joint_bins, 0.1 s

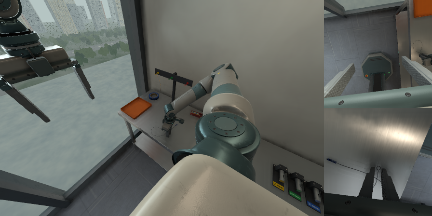R joints 76 80 -121 121 60 -54 44, 352 -472 13, 0 0 -100, -13 99 0, 18. L joints 122 4 -96 88 -58 88 -98, 514 -95 497, 0 0 -100, 0 -100 0, 128. Torso joints 811. Camera 105 -69 741, 44 -58 -69, -79 -61 0

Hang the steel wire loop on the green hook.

128 127 129 127 129 128 128 35 128 128 128 128 128 128 128 255 128
